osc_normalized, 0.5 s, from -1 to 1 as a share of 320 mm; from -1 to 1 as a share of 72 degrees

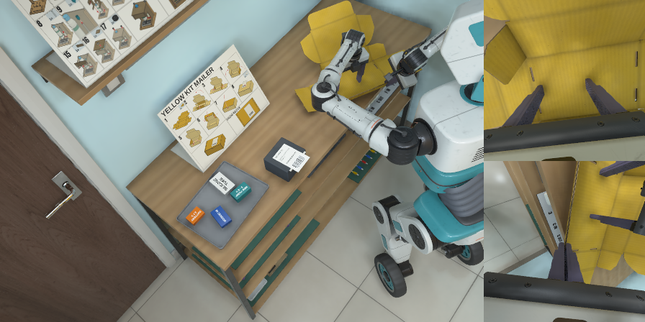R 463 5 54, 46 0 -89, 89 1 46, 2. L 566 131 16, 9 0 -100, 1 -100 0, 91. Base. Camera -531 778 1400, 56 -6 -83, -34 -93 -15

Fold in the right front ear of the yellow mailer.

[-0.001, -0.001, 0.005, 0.000, 0.000, 0.000, 0.62, 0.000, 0.000, 0.000, 0.000, 0.000, 0.000, -0.43, 0.000, 0.000, 0.000]
